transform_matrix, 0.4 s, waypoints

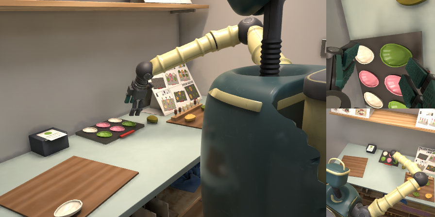R 863 -122 113, 55 3 -84, -82 25 -52, 76. Base. Camera -312 592 514, 76 -58 -29, -62 -78 -5
matrix: -0.189 -0.815 0.548 0.863 -0.969 0.245 0.031 -0.122 -0.159 -0.525 -0.836 0.113; gripper: 0.076
base: 0.000 0.000 0.000

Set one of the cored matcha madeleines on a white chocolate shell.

matrix: -0.519 -0.443 0.731 0.858 -0.649 0.761 0.000 -0.173 -0.556 -0.475 -0.683 0.099
